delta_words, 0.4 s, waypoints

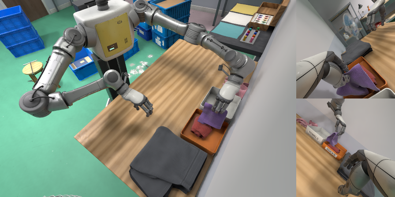R -69 658 457, 18 98 -11, 85 -21 -49, 61, tips 12 12 134, 25 89 135, 7 89 135, -11 90 131. L 299 645 437, -11 98 -16, 58 20 79, 1, tips 18 -45 133, 25 -63 135, 6 -62 135, -11 -58 131. Base. Camera 1601, -5 78 63, 100 7 0

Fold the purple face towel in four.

R right 0 open 1t500500500m500500500r500500500 L right 18 down 15 away 26 tipaway 0 close 1t501488495i499509497m500503498r500500500 B500501500
